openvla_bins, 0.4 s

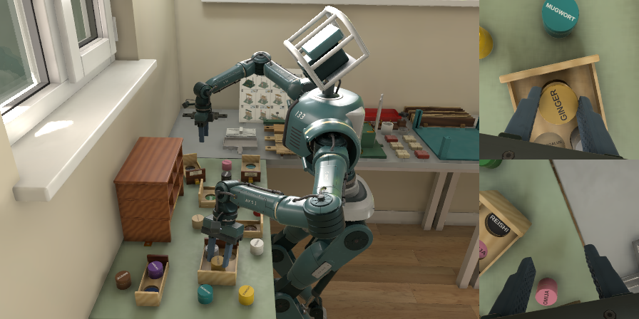R -156 -101 1727, -2 88 47, 20 -46 87, 56. L -62 289 1141, -15 96 22, -88 -23 42, 40. Base. Camera 851, 1 -88 -47

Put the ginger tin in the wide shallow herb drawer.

128 128 128 128 128 128 129 128 136 132 129 127 129 128 128 128 128
